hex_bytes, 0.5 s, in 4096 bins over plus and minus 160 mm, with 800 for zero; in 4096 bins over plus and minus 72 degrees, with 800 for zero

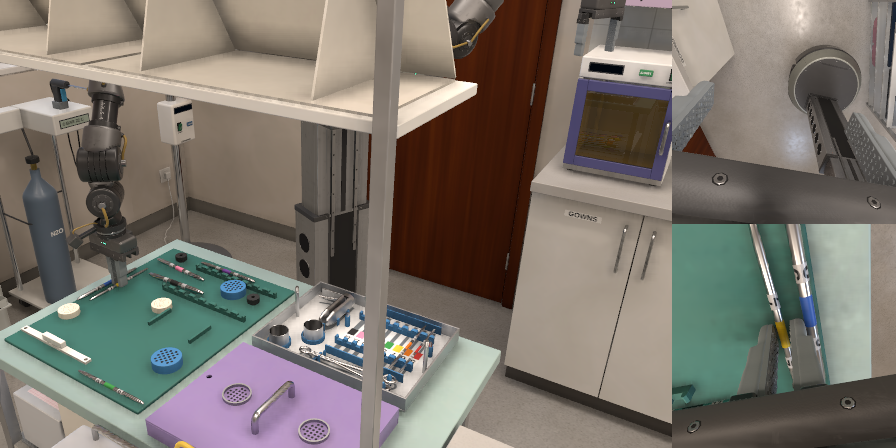R -495 739 1228, 0 100 0, -85 0 53, 12. L 631 249 1521, 0 100 0, -83 0 -56, 110. Base. Camera 760, 1 43 90, 100 -1 0

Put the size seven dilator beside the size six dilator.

8027FD804800800800FFC800800800800800800000800800800
